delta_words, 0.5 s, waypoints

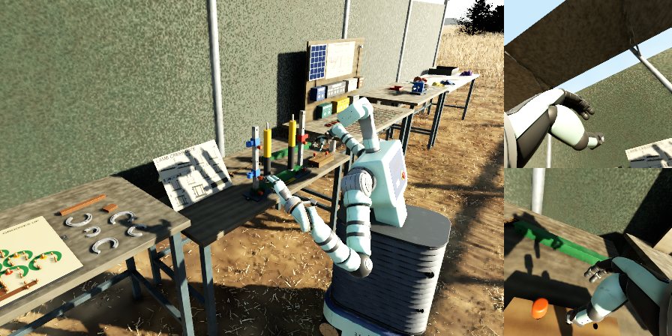R 449 784 2085, -37 92 -14, -46 -5 89, 60, tips 13 3 105, 20 75 106, 5 75 105. L 57 529 1027, -52 21 83, 41 91 2, 33, tips 13 -17 104, 20 -62 105, 6 -62 105. Base. Camera 883, -1 41 91, 100 2 0

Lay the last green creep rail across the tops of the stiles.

R left 2 down 5 away 4 tipaway 0 close 1t500500500i500499500m500500500 L left 2 away 5 tipaway 0 open 1t500500500i500501500 B588448548
